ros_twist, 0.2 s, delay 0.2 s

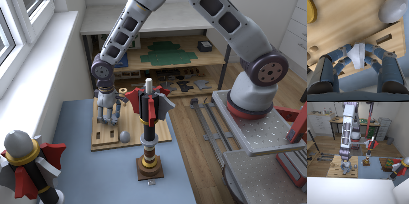R 854 -81 46, 1 -1 -100, 43 90 -1, 30, tips 19 -23 146, 18 24 146, -18 24 146, -18 -25 147. Base. Camera 790 617 686, -13 -77 -63, -99 16 1

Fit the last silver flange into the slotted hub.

twist: {linear: {x: 0.000, y: 0.000, z: 0.088}, angular: {x: 0.00, y: 0.00, z: 0.00}}
gripper: {position: 0.026}
thumb: {thumb_x: 0.000, thumb_y: 0.000, thumb_z: 0.000}
index: {index_x: 0.000, index_y: 0.000, index_z: 0.000}
middle: {middle_x: 0.000, middle_y: 0.000, middle_z: 0.000}
ring: {ring_x: 0.000, ring_y: 0.000, ring_z: 0.000}
cmd_vel: {linear: {x: 0.000, y: 0.000}, angular: {z: 0.00}}
